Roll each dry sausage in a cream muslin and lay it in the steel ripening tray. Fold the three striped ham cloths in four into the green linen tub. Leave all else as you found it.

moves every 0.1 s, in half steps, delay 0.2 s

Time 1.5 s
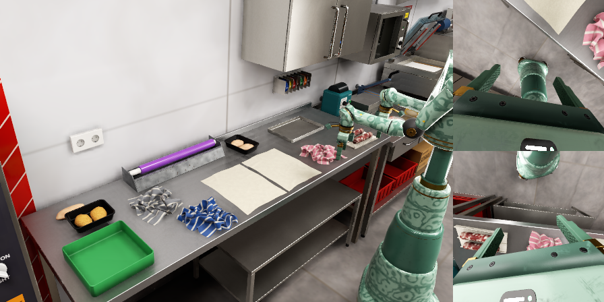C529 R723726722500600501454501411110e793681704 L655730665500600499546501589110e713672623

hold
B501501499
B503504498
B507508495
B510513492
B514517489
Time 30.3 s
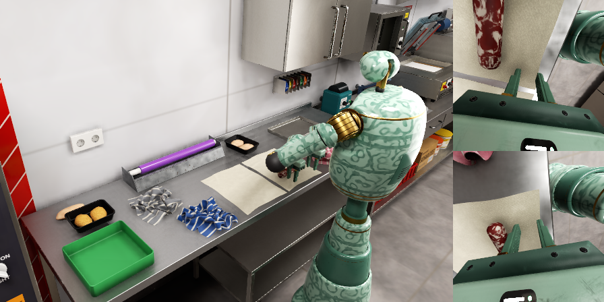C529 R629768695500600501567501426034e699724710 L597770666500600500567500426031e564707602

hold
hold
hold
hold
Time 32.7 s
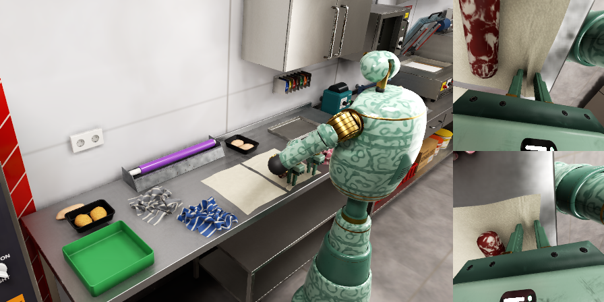C529 R629777695500600500567500426024e700725708 L597777667500600500567500426023e567710602

R497504504500500500497 L495504503500500500495
R497504505 L495504503
R497504505500500500495 L495504503500500500496
R497504505
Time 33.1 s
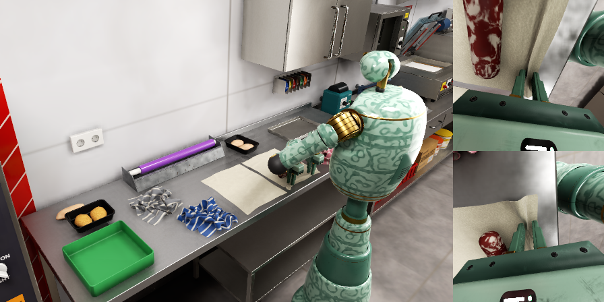C529 R629777696500600500567500426016e700725708 L597777668500600500567500426015e566710603

R497504504502500500497 L495504503500500500497
R497504504 L495504503
R497504504500500500497 L495506503500500500497
R497504505 L495504503
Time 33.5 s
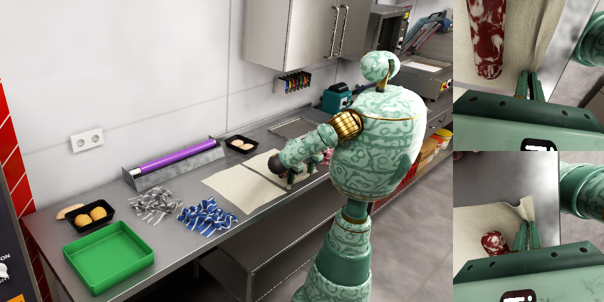C529 R628777696500600500567500426006e699725708 L596777668500600500567500425007e566710603

R497504505 L495504503
R497504505 L495504503
hold
hold
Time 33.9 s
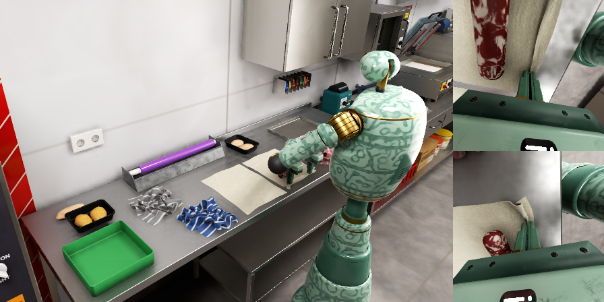C529 R627777697500600500567500426002e698725708 L596777669500600500567500425002e566709604

R500504502
hold
L498506500
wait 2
R500496502 L498496500
R500488502 L496488501
R499480504 L496482501
R499478504 L498478502
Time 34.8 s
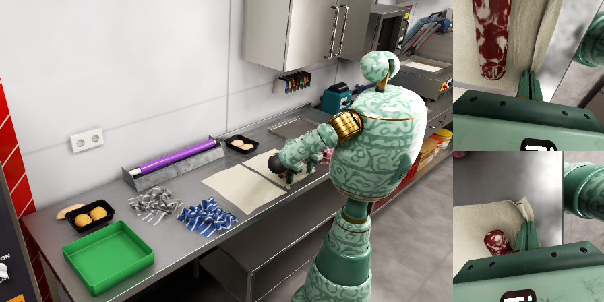C529 R627777697500600500567500426002e698725709 L595777669500600500567500425002e566709604

R499478504 L498478502
R497478505 L497478505
R494480507 L495480505
R494480507 L495480505498500500500
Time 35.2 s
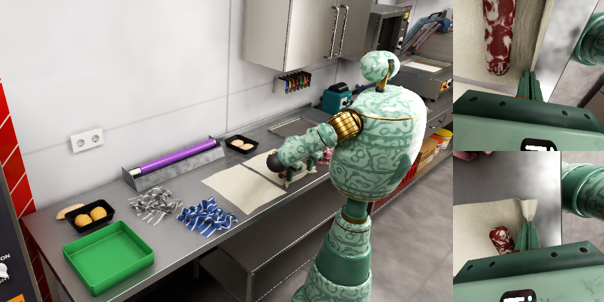C529 R626773698499600500567500426002e698724710 L595773670500600500567500425002e565708604

R494482507498500498500 L494480507496500497500
R494482507497500495500 L494482509496498497500
R492482511495502495500 L490482510495498495500
R489482514493500492500 L487482512493500494500
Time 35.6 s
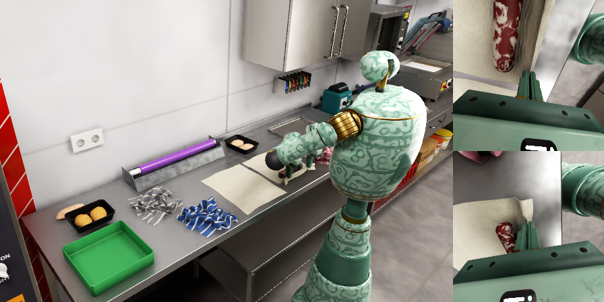C529 R625769699500600500567500426002e696722712 L594769671501600499567499425002e564705606

R487484516493500492500 L487484516491500494500
R485486515493500492500 L485486515491500492500
R484488517491500492500 L484488517493500492500
R484492519491500492500 L484490517493500492500
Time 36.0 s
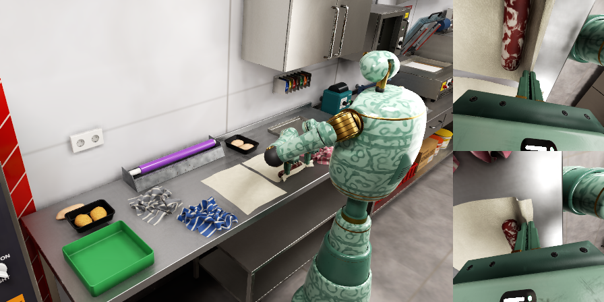C529 R623766702505600495567493426002e691720714 L591766674504600495567493426002e563703609

R486496518491500492500 L484494517491500494500
R487498516491500492500 L484498517491500492500
R486500518491500492500 L484500517491500492500
R486500518491500492500 L484500517491500492500
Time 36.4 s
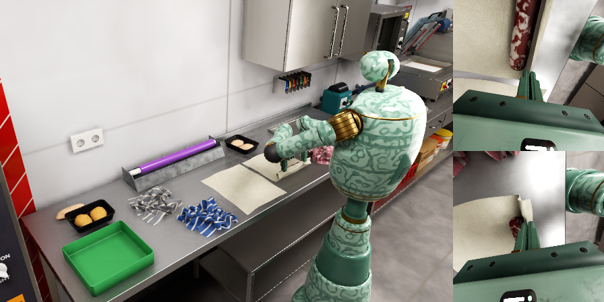C529 R619764706510599489566485426002e686716715 L588764677510599489566485427002e563701614

R484500517491500492500 L484500517489500492500
R484500517491500492500 L486500518489500492500
R486502518491500492500 L484500517491500492500
R487502516491500492500 L487502516493500492500
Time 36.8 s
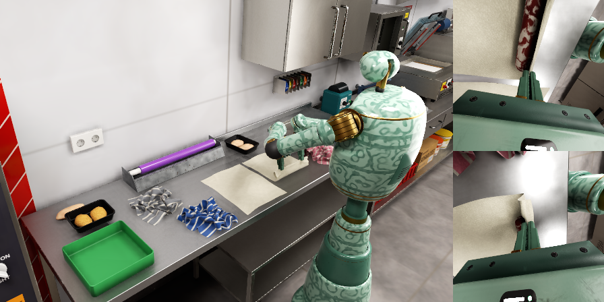C529 R616764709516597482565476428002e680713716 L585764681516597482565476428002e565699620

R487502516493500492500 L487502516493500494500
R487502516493500494500 L485502515493500494500
R487504516495500495500 L487502516493500494500
R489504514495500495500 L487504514495500495500
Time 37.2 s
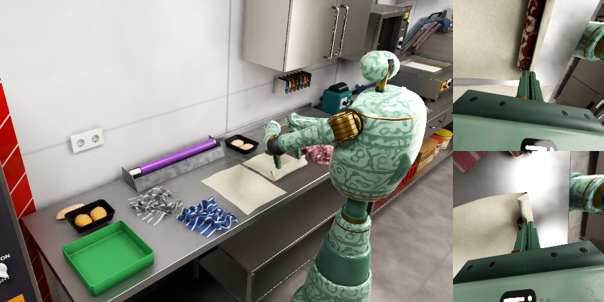C529 R613765713522595476563468429002e673709715 L581765684522595476563468430002e567698626

R489504514495500495500 L489504514495500497500
R489504512495500495500 L487504512495500497500
R489504512495500495500 L489504512495500497500
R492504511495500495500 L490504510495500495500
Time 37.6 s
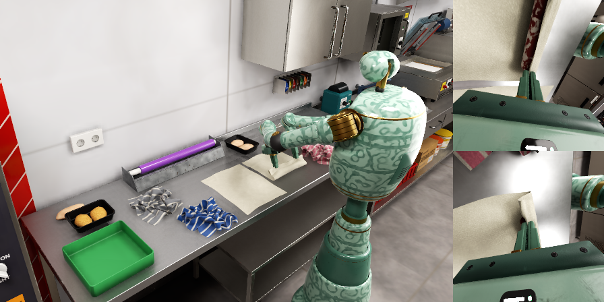C529 R611765716525593472562463431002e666705713 L579765687525593472562462431002e571697633

hold
hold
R500498500
hold
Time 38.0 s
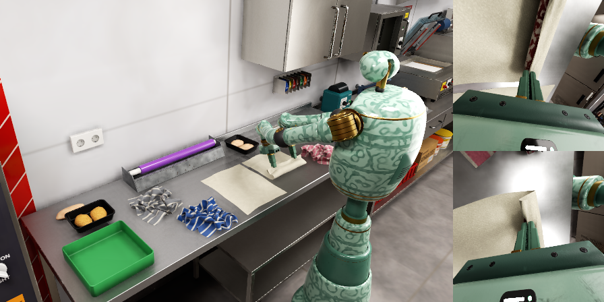C529 R609766718528590468560457432002e659699710 L577766690529590468560457433002e576695639

hold
hold
R497500504504500503500 L497500504502500502500
R494500507505500505500 L494500507505500505500
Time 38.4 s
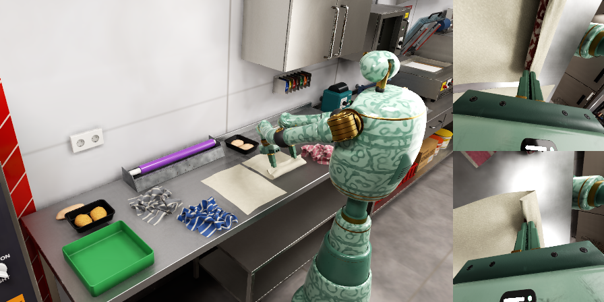C529 R609766718528591468560458432002e659699710 L577766689529590468561457433002e576695639

R492502509507498506500 L492500511507500508500
R492504509507498506500 L492502511509500508500
R490504508509500506500 L492504509509500508500
R492506509509500508500 L494506507509500508500
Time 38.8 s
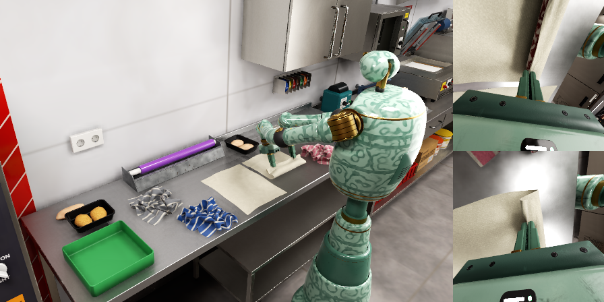C529 R607766719526592471562462431002e660699711 L576766691526592471562461432002e575695638

R494508507509500508500 L494506507509500508500
R494510507507500508500 L494508507507500508500
R495510505507500508500 L494510507507500506500
R497510505505500505500 L497512505507500506500
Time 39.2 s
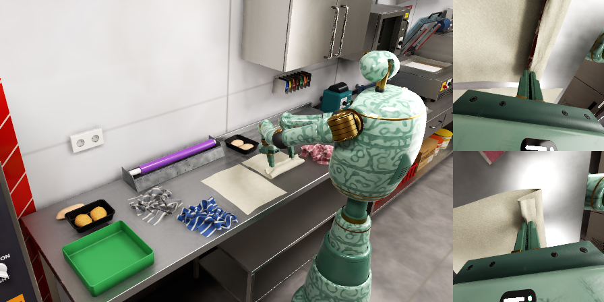C529 R606768721521595477564469429002e661701712 L574768693521595477564469429002e574696636

R500506502504500503500
R500502500
hold
hold
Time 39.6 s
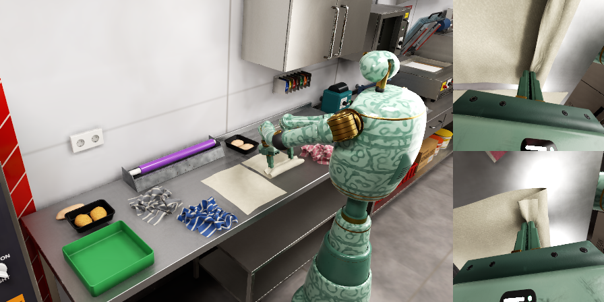C529 R605770722518597481565474428002e663702712 L574770694517597481565474428002e573697635

R498498502500500500512 L498500502500500500512
R497498504500500500514 L495500503500500500514
R497498504 L495498505
R497500504502500500500 L497498505
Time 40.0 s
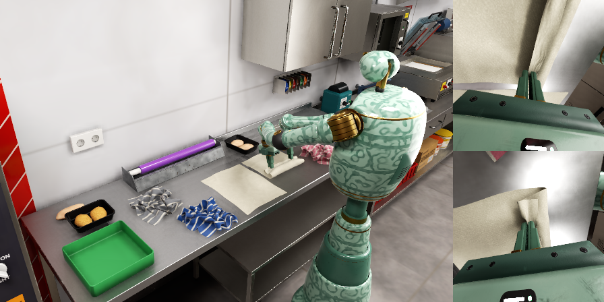C529 R605770722518597481565474428004e663702712 L573770694517597481565474428014e573697635

R494502507504500503500 L495500505502500502500
R492502511505500505500 L492504509503502505500
R487502512507502506500 L490504510507502506500
R487502512507500506500 L489502514509500506500
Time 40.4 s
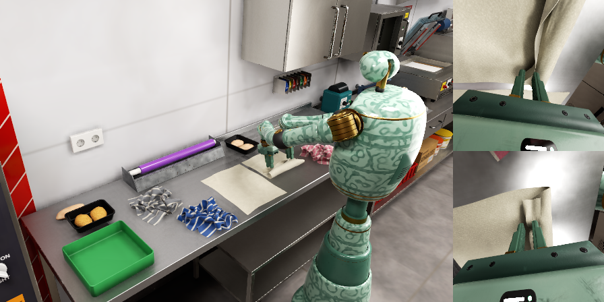C529 R604770723517597481565474428016e662701712 L572770695517597481565474428016e574696637

R487500512509500508500 L487500514509500508500
R487500512509500508503 L487500514509500508503
R491500512511500508503 L489500512511500508500
R492500511511500508500 L492500509511500508500
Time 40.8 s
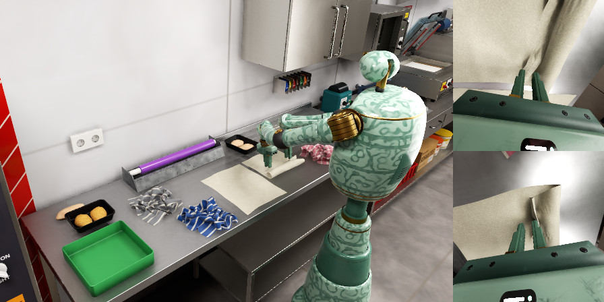C529 R601771726514598485566480427016e661701712 L570771698513598485565480427016e574696637

R495494505509500508500 L495494505509500508500
R495484503507500508500 L497484504507500508500
R497476504505500507500 L499476504507500506500
R498474502505500505497 L501472504505500505497
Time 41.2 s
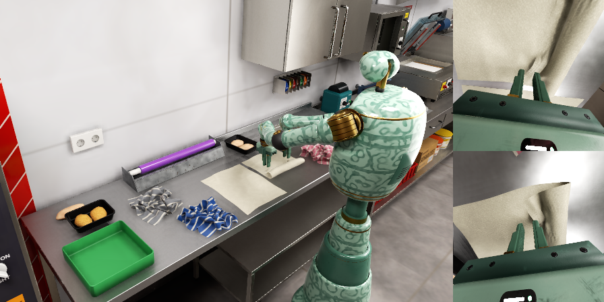C529 R599770728507600493567490426019e664702713 L568770700507599492566490426019e572697634

R498476498505500505500 L502476502505500505500
R499480494504500503500 L506482501
R502484488504500503500 L513486497502500502500
R507488485 L520488494
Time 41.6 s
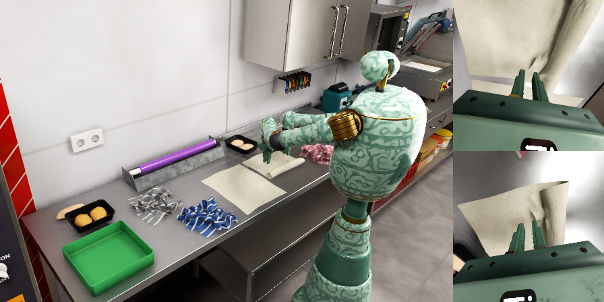C529 R598765728503600497567496426016e668704716 L568765701502600497566496425016e569696632

R513490478 L525490489502500502500
R514490474502500502500 L527490487
R512492472 L526494485502500500500
R514496474 L528496485502500500500
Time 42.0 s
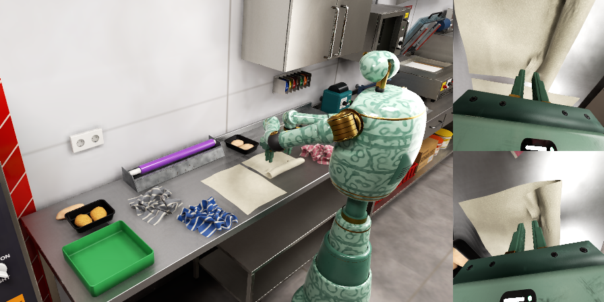C529 R600763725501600499567498426016e670706716 L571763700501600498567498425016e568696629

R513498476500500500500 L526498485
R513498478 L521498486
R512500480 L519498488
R512500480 L519500488
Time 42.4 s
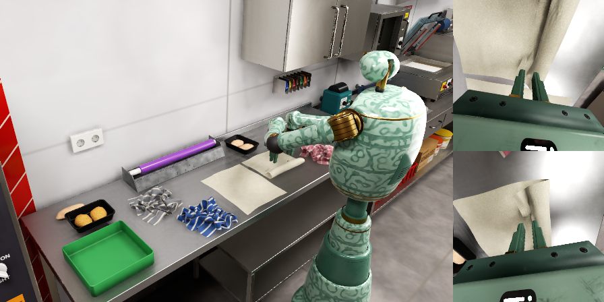C529 R602762720500600500567500426016e674709717 L576762697500600500567500425016e566697626

R510500480 L519500488
R510500482 L519502488
R512502482 L519502486
R512502484 L517502487
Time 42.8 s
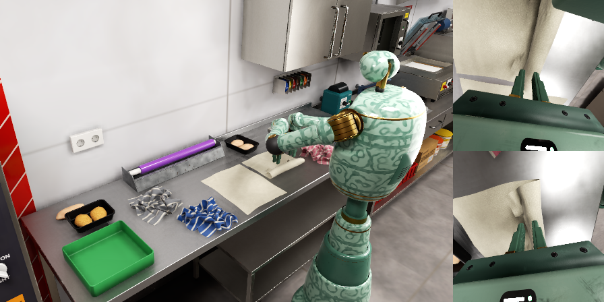C529 R604762716500600500567500426016e677710716 L580762695500600500567500425016e565697624

R511502486 L515502489
R509502486 L513502488
L508500491
R503500496
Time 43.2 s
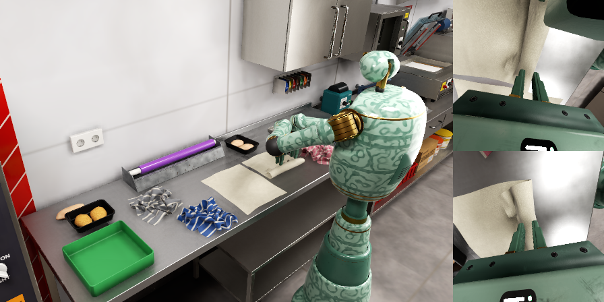C529 R607762713500600500567500426016e679712716 L584762692500600500567500425016e565698623

hold
hold
R502502498 L502504500
R503510496 L503510496
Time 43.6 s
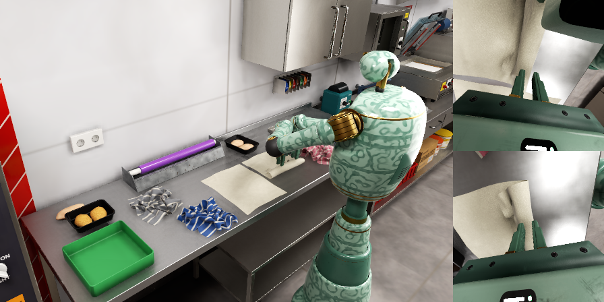C529 R607762712500600500567500426016e679712716 L585763691500600500567500425016e565698622

R505516495 L506516493
R506516493 L506516493
R503512495 L505514495
R503508496 L502508498
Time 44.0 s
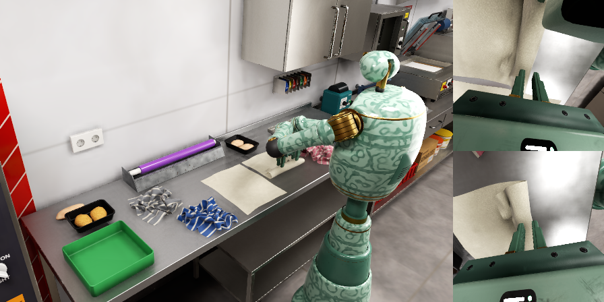C529 R608765711500600500567500426016e680713715 L585765690500600500567500425016e565699622

R500506498 L500504500
L500502500
R500502498 L500502498
hold
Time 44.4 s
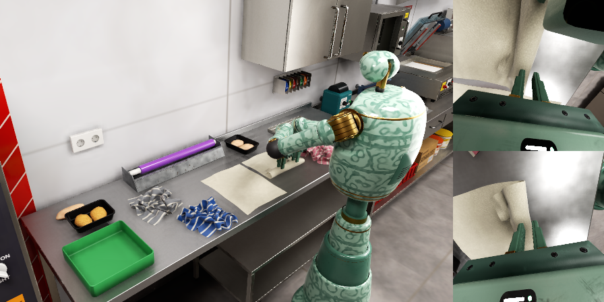C529 R608767711500600500567500426016e680714715 L585767690500600500567500425016e566700621

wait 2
R500500502 L500500502
R497502505 L497502505
R492502509 L494502509
R492502511 L492502509
